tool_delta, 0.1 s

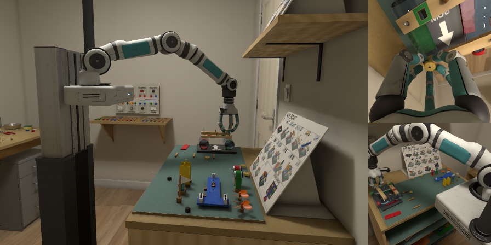R 248 265 1475, 0 100 0, -12 0 99, 33, tips 0 -25 147, 23 -7 146, 14 20 147, -14 20 146, -23 -7 147. Base. Camera 1245, 0 15 99, 100 -1 0

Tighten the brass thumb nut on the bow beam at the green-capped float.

R500500500500500448501t500500499i500500500m500500500r500500500l500500500 B500500500
